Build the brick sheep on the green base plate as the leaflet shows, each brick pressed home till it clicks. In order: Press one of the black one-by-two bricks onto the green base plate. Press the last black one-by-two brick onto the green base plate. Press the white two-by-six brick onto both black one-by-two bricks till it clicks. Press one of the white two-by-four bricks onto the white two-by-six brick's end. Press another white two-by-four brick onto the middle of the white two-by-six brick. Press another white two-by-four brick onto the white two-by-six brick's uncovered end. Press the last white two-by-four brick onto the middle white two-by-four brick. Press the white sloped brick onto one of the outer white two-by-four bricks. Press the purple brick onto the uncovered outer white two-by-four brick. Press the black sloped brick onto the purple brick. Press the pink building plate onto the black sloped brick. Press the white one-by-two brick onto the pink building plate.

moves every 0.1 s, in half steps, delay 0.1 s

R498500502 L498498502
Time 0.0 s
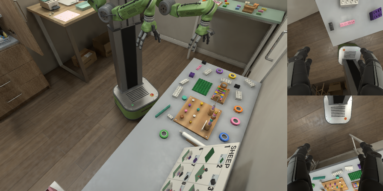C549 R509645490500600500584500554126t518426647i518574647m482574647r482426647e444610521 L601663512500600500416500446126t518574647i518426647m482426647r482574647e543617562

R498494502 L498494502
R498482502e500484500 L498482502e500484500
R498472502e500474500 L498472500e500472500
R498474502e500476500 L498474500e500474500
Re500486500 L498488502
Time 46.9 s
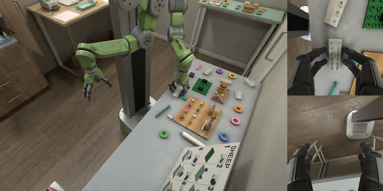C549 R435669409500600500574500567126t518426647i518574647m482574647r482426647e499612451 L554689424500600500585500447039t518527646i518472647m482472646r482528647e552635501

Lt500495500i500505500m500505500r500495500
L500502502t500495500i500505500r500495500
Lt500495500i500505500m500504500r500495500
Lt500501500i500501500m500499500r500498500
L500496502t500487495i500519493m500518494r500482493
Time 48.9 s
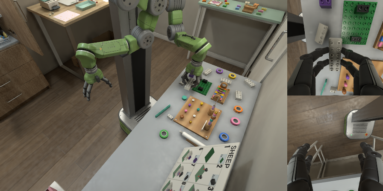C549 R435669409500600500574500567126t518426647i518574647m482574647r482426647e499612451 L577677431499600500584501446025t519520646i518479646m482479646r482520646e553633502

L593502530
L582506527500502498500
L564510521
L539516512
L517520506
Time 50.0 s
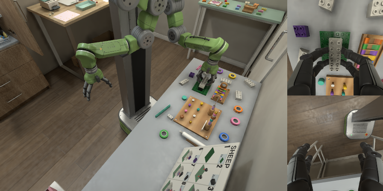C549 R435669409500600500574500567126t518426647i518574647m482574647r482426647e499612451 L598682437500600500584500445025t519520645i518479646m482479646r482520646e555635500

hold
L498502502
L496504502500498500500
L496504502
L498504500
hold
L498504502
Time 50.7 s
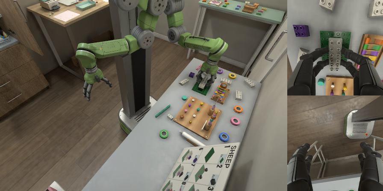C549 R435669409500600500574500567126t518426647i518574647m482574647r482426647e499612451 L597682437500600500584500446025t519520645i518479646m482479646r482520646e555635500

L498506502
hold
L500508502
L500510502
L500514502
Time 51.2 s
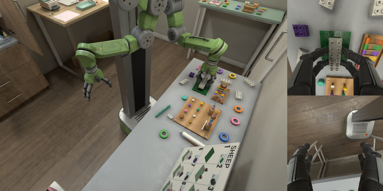C549 R435669409500600500574500567126t518426647i518574647m482574647r482426647e499612451 L597683437500600500584500446024t519520645i518479646m482479646r482519646e555635500

L500518502
L500522502
L500524502
L500528502
L500532502
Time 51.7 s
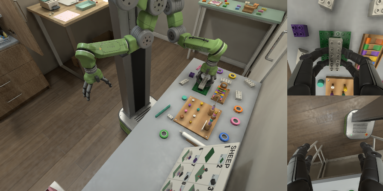C549 R435670409500600500574500567126t518426647i518574647m482574647r482426647e499612451 L597683437501600500584499446024t518520645i518479645m482479645r482519646e555635500

hold
hold
L500524504
L500514504
L500508502
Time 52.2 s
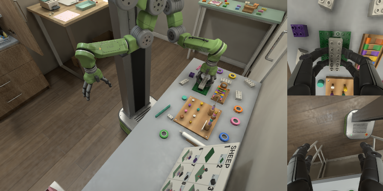C549 R435670409500600500574500567126t518426647i518574647m482574647r482426647e499612452 L597683437501600500584499445024t518520645i518480645m482479645r482519646e555635500

L500502502
L500498502
L498494502
hold
hold
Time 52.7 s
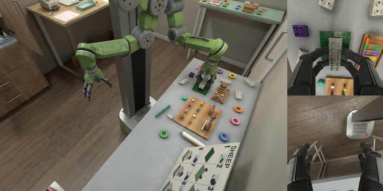C549 R435669409500600500574500567126t518426647i518574647m482574647r482426647e499612451 L597683437500600500584500446024t519520645i518479645m482479645r482520646e555635500

hold
hold
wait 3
L498500500500498500500
hold
L498502500
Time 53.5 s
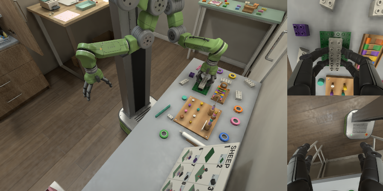C549 R435669409500600500574500567126t518426647i518574647m482574647r482426647e499612451 L597683437500600500585500447024t519520645i518479645m482479645r482520646e555635500

hold
L500504502
hold
L500506502
L500510502
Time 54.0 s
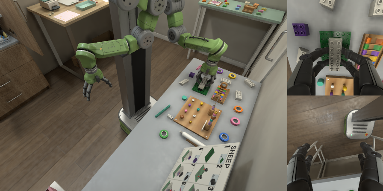C549 R435669409500600500574500567126t518426647i518574647m482574647r482426647e499612451 L597683437500600500585500447024t519520645i518479645m482479645r482520646e555635500

L500512504
L500516504
L500520504
L500524504
L500528504
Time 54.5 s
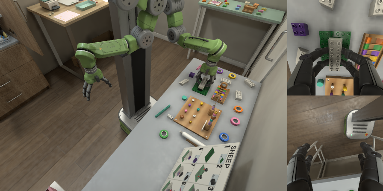C549 R435670409500600500574500567126t518426647i518574647m482574647r482426647e499612451 L597683437501600500585499447024t519520645i518479645m482479645r482519646e555635500

L502532504
hold
L500530504
L500524504
L500516504
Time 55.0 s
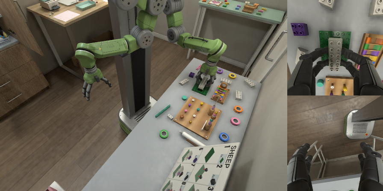C549 R434670409500600500574500567126t518426647i518574647m482574647r482426647e499612451 L597683437501600500584499447024t519519645i518479645m482479645r482519646e555635500

Re500498500 L500508504e498508504
L500502504
L500498504
L500494504
hold
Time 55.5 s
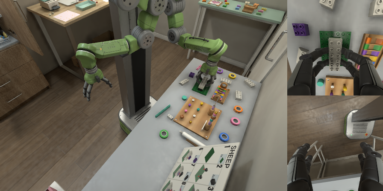C549 R435669409500600500574500567126t518426647i518574647m482574647r482426647e499612451 L597683437500600501585500447024t519520645i518479645m482479645r482520646e555636500

hold
hold
hold
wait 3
L498502502
L498504502
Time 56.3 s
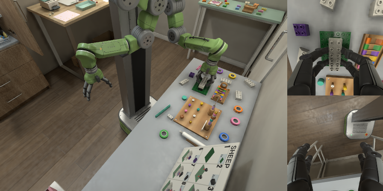C549 R435669409500600500574500567126t518426647i518574647m482574647r482426647e499612451 L597683437500600500585500447024t519520645i518479645m482479645r482520646e555636500

hold
L500504502
L500506502
L500510502
L500514502
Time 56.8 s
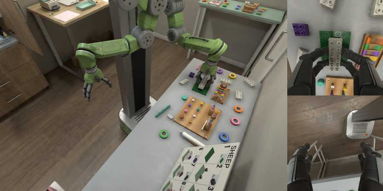C549 R435669409500600500574500567126t518426647i518574647m482574647r482426647e499612451 L597683437501600500584500447024t519520645i518479645m482479645r482520646e555636500

L500518502
L500522502
L500528504
L500532504
L500536504
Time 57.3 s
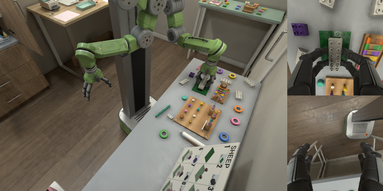C549 R435670409500600500574500567126t518426647i518574647m482574647r482426647e499612451 L597684437501600500584499446024t519519645i518479645m482479645r482519646e555636500

L500538504500498504500
L500536504
L500526504
L500516504
L500510502
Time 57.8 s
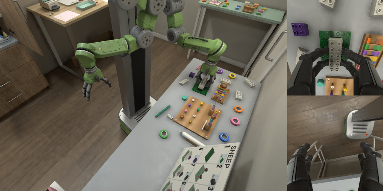C549 R435670409500600500574500567126t518426647i518574647m482574647r482426647e499612452 L597684437501600500585499447024t519520645i518479645m482479645r482519645e555636500

L500502502
L500498502
L500494502
hold
hold
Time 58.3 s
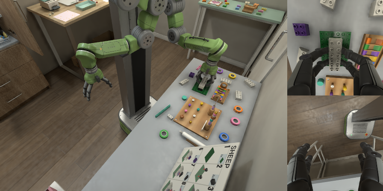C549 R435669409500600500574500567126t518426647i518574647m482574647r482426647e499612451 L597683437500600500585500447024t519520645i518479645m482479645r482520646e555636500

hold
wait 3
L498500500
L498500500500498500500
L498500500
L498502500
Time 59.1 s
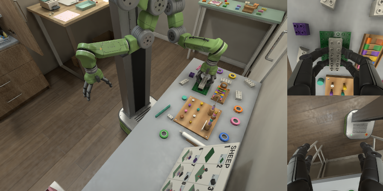C549 R435669409500600500574500567126t518426647i518574647m482574647r482426647e499612451 L597683437500600500585500448024t519520645i518479645m482479645r482520646e555636500

hold
L500502502
L500504502
L500506502
L500508502
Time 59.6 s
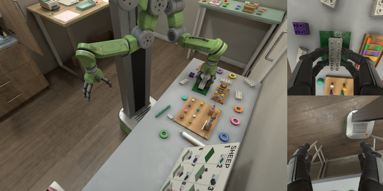C549 R435669409500600500574500567126t518426647i518574647m482574647r482426647e499612451 L596683437500600500585500448024t519520645i518479645m482479645r482520646e555636500

L500514502
L500518502
L500524504
L500530504
L500536502
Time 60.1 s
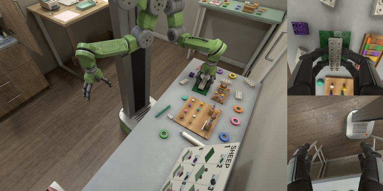C549 R435669409500600500574500567126t518426647i518574647m482574647r482426647e499612451 L596684437501600499585499448024t519520645i518479645m482479645r482520646e555636500

L500540504
L500540504
L500538504
L500528504
L500518504
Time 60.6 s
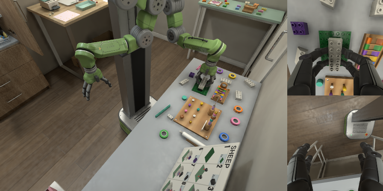C549 R434670409500600500574500567126t518426647i518574647m482574647r482426647e499612452 L596684437501600499585498448024t519519645i518479644m482479645r482519645e555636500

L500510504
L500502504
L500498502
L500494502
hold
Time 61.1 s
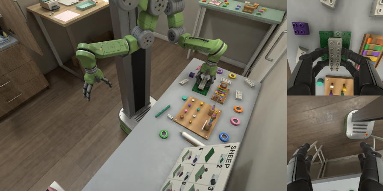C549 R435670409500600500574500567126t518426647i518574647m482574647r482426647e499612451 L597683437500600500585500448024t519520645i518479645m482479645r482519646e555636500

hold
hold
hold
hold
L498500502498500502500
hold
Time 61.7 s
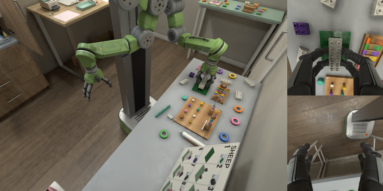C549 R435669409500600500574500567126t518426647i518574647m482574647r482426647e499612451 L597683437500600500585500448024t519520645i518479645m482479645r482520646e555636500

L500502502
hold
L500504500
hold
L500506502
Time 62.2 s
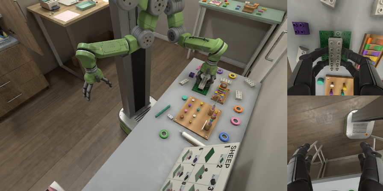C549 R435669409500600500574500567126t518426647i518574647m482574647r482426647e499612451 L596683437499600499585500448024t519520645i518479645m482479645r482520646e555636500

L500508502
L500512502
L500518502
L500524504
L500530504
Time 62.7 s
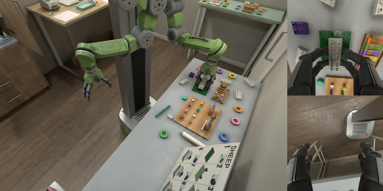C549 R435669409500600500574500567126t518426647i518574647m482574647r482426647e499612451 L596684437500600499585499448024t519519645i518479645m482479645r482519645e555636500

L500534504
L500540504
hold
L500538504
L500528504
